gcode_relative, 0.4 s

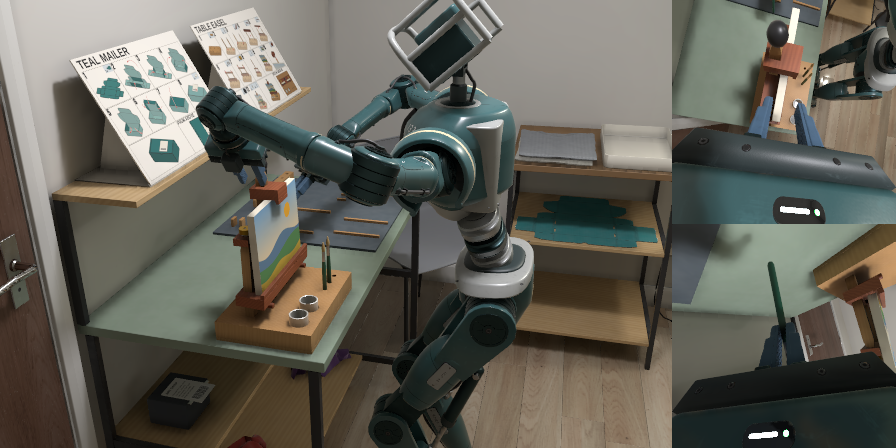R 467 -63 161, 45 67 -59, -81 58 3, 8. L 381 358 366, 1 -58 -82, -100 0 -1, 32. Base. Camera -198 1585 835, 29 -87 -39, -95 -30 -3

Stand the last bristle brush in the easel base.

T1 G91 G1 X-57.6 Y80.3 Z3.7 A0.3 B-0.1 C14.3 S0.0
